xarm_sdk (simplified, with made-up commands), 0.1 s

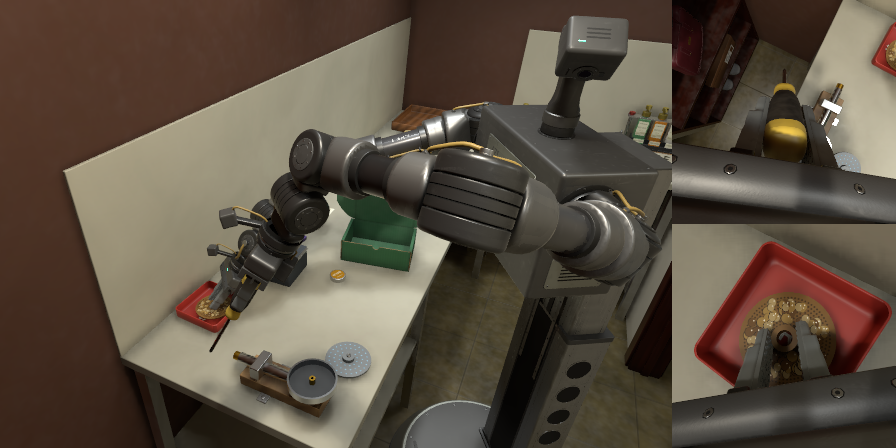R 779 -187 33, 59 10 -80, 17 -99 0, 25. L 658 194 369, 46 -5 -89, -31 -94 -11, 29. Base. Camera 591 825 908, -11 -84 -53, -99 12 3
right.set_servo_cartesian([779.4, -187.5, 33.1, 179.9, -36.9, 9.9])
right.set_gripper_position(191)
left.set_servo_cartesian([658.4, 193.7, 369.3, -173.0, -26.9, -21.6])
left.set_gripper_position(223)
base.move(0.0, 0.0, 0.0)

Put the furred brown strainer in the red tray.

right.set_servo_cartesian([779.5, -187.4, 24.9, 179.8, -36.9, 9.9])
right.set_gripper_position(144)
left.set_servo_cartesian([658.4, 194.1, 369.4, -173.0, -26.9, -21.6])
left.set_gripper_position(1)
